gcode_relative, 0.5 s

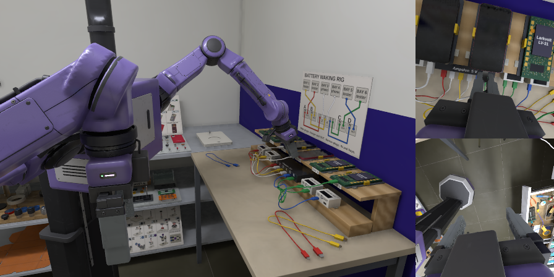R 280 -359 315, 0 0 -100, 42 -91 0, 94. L 587 437 160, 40 20 -90, 45 -89 0, 12. Base. Camera 479 -655 556, -22 93 -30, 97 22 -1

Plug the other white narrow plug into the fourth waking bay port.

T2 G91 G1 X-0.3 Y0.5 Z-0.3 A0.0 B0.0 C0.0 S26.7
M100 (base) 0.3 0.0 0.0
